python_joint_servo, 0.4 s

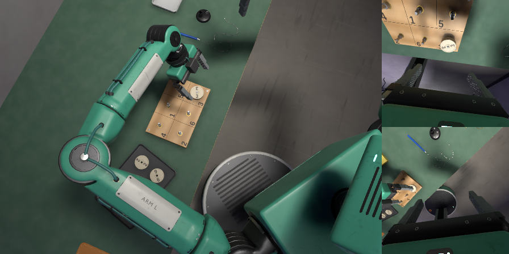R joints 118 38 -94 93 -67 101 -123, 577 -188 334, 0 0 -100, 0 -100 0, 110. L joints 103 25 -107 89 133 -80 86, 539 41 147, -43 -25 -87, 50 -86 -1, 110. Torso joints 552. Camera 264 245 978, 18 -12 -98, -55 -84 0
right.servo_j([2.059, 0.662, -1.648, 1.631, -1.172, 1.768, -2.147])
right.gripper.move(0.110)
left.servo_j([1.805, 0.441, -1.860, 1.559, 2.314, -1.404, 1.504])
left.gripper.move(0.110)
torso.move(0.552)

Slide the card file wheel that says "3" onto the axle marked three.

left.servo_j([1.806, 0.440, -1.857, 1.556, 2.317, -1.411, 1.505])
